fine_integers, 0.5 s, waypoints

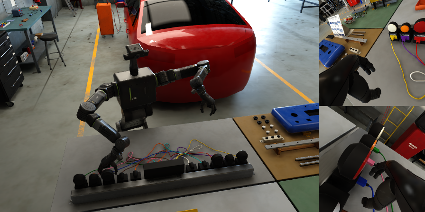R 542 -370 52, 14 -3 -99, -24 -97 -1, 60, tips 15 9 124, 24 84 125, 6 84 125, -10 40 66, -22 39 59. L 441 367 215, 8 -11 -99, -77 -64 1, 44, tips 16 -17 124, 24 -76 125, 6 -76 125, -10 -40 66, -22 -39 60. Base. Camera 1603 -457 1191, -78 31 -55, 40 92 -3
54190,-36993,5151,31001,-3810,2158,5981,1492,944,12395,2377,8427,12514,592,8423,12492,-957,3994,6570,-2152,3935,5936,44138,36709,21521,27784,-13007,1871,4436,1554,-1693,12393,2352,-7613,12520,637,-7645,12512,-990,-4014,6571,-2152,-3893,5983,0,0,0

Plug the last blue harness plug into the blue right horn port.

41873,-33909,17329,30999,-3808,2155,5965,1497,956,12398,2344,8489,12500,608,8372,12508,-961,3995,6571,-2139,3937,5950,44097,36696,21539,27786,-13011,1883,4400,1546,-1722,12390,2354,-7599,12520,636,-7604,12520,-993,-4019,6587,-2156,-3946,6000,-7,3,4
